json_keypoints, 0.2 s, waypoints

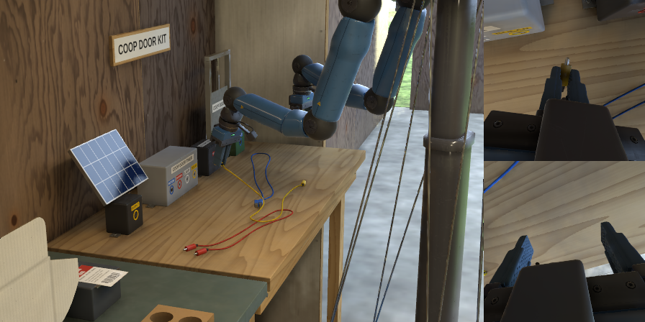R 488 -272 122, 0 0 -100, 0 -100 0, 94. L 578 137 82, 30 -5 -95, -14 -99 0, 12. Base. Camera -685 2079 732, 50 -82 -27, -86 -52 -1
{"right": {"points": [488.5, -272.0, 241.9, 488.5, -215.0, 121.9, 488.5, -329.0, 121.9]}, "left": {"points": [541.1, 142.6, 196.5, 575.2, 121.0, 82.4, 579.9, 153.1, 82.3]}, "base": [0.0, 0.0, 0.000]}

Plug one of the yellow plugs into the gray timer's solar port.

{"right": {"points": [488.8, -271.8, 241.8, 488.8, -214.8, 121.8, 488.8, -328.8, 121.8]}, "left": {"points": [540.8, 143.1, 195.2, 575.9, 127.9, 81.0, 578.6, 147.7, 81.0]}}
